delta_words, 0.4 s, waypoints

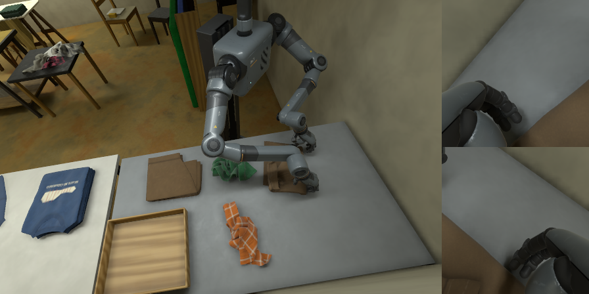R 302 953 401, -19 98 1, 98 19 -9, 50, tips 17 14 123, 27 80 125, 6 80 124, -16 80 121. L 344 950 604, -16 99 4, -97 -17 18, 50, tips 17 -14 123, 27 -80 124, 6 -80 124, -16 -80 121. Base. Camera 999, -9 82 56, 99 10 0

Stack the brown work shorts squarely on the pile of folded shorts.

R right 11 down 5 near 1 close 1t500500500i500500500m500500500r500500500 L left 1 down 7 tipaway 0 close 1t500500500i500500500m500500500r500500500 B500500500
